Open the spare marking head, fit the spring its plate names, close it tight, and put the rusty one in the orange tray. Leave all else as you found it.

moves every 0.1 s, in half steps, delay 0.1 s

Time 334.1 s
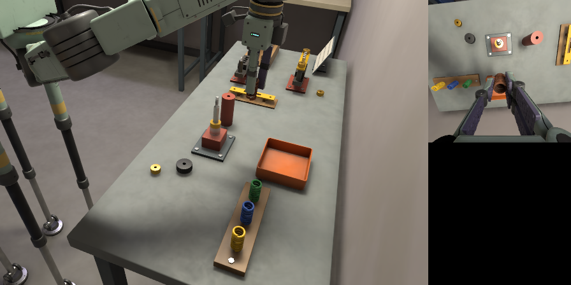C539 R528582407499600501544500590022e447554379

R581578465
R568596470
R556598475
R548592478
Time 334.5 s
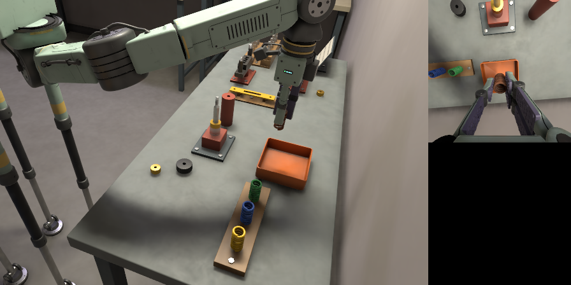C539 R544599400499600500544500590022e458562386

R537572483
R523550490
R512524495
hold
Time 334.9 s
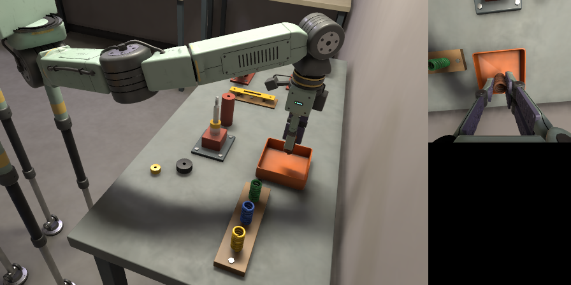C539 R551612397499600500544500590022e463569388

hold
hold
R500518500
R500536500
R500548500
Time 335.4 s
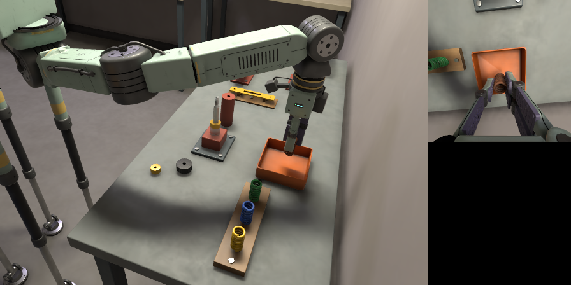C539 R551614397500600500544500590022e463571388

R500546500
R500538500
R500526500
R500514500
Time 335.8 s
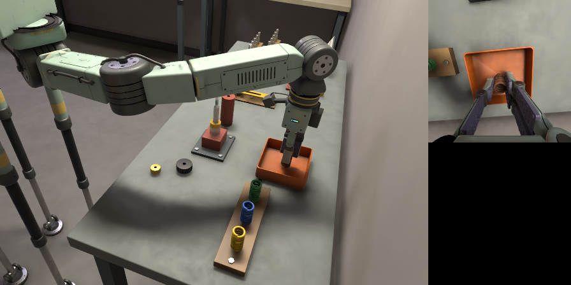C539 R551623397500600500544500590022e462575385

hold
hold
R500504500500500500515
hold
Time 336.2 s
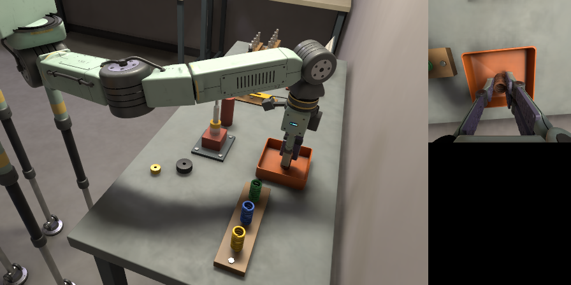C539 R551624397500600500544500590022e462576385

hold
hold
hold
hold
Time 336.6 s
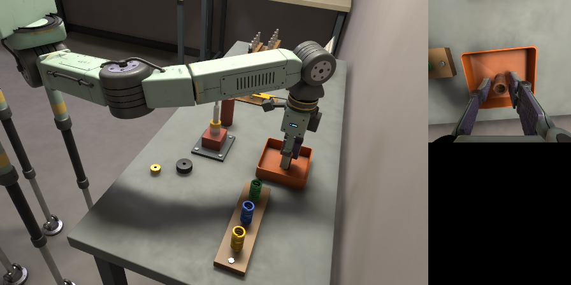C539 R551625397500600500544500590037e462576385

R500490500
R500474500
R495456492
R486442479
R472442456500502500509
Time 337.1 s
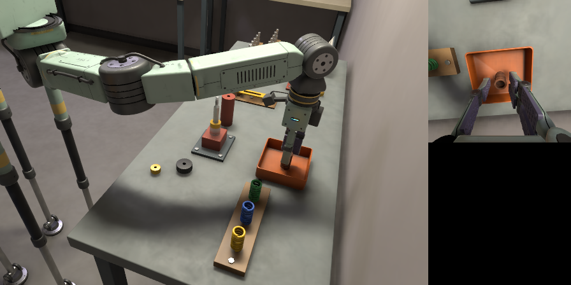C539 R551620396500600500544500590037e462574385

R456446433
R447464418500502500500
R442480407500502500500
R440494405
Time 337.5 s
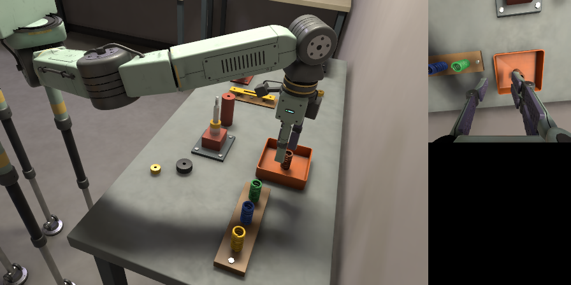C539 R542609383501600500545500589046e454568379

R438498405500502502500
R442502411
R447506416500502500500
R456510431500502500500
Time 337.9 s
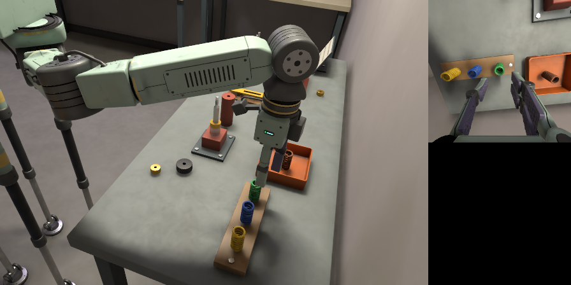C539 R529608363500600500546500589046e442568369

R468510453
R482508473
hold
R500502498
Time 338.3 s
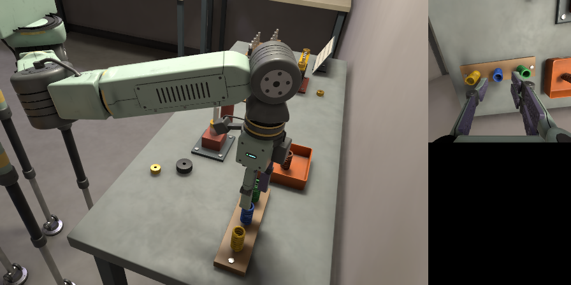C539 R522610352500600500547499588046e435569365

hold
hold
R500514500
R500528498
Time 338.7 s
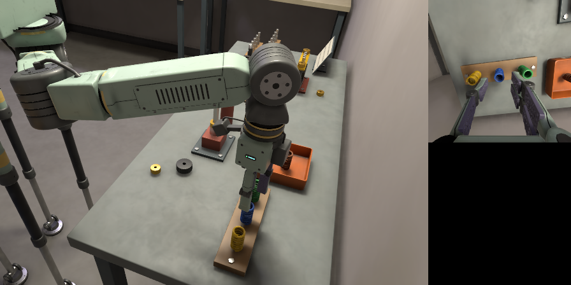C539 R522610352500600500547500588046e435569365

R500540498500502500500
R500544500
R500540502500500500500
R500528500
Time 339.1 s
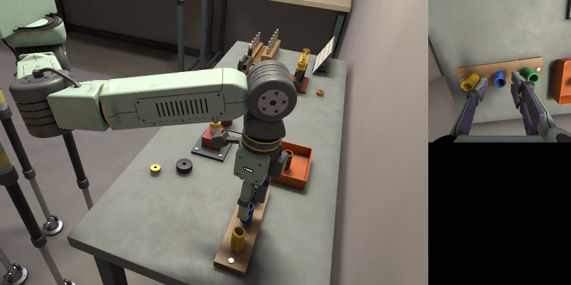C539 R522618352500600500548500588046e434573363

hold
hold
R500500500
R500500500500500500460
